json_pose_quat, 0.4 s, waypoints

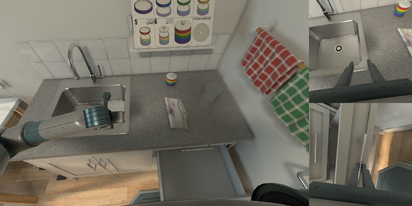R 84 -287 652, 82 0 -57, -57 0 -82, 12. L 513 157 1051, 50 0 -87, 0 -100 0, 50. Base. Head -5 52. Camera 127 -6 1660, 61 -5 -79, -9 -100 0
{"right": {"position": [0.084, -0.287, 0.652], "rotation": [0.327, -0.626, 0.628, -0.328], "gripper": 0.012}, "left": {"position": [0.513, 0.157, 1.051], "rotation": [0.000, 0.966, -0.001, 0.258], "gripper": 0.050}, "base": [0.000, 0.000, 0.000], "head": [-0.088, 0.909]}

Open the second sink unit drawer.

{"right": {"position": [0.070, -0.287, 0.652], "rotation": [0.326, -0.625, 0.630, -0.326], "gripper": 0.000}, "left": {"position": [0.512, 0.157, 1.051]}}
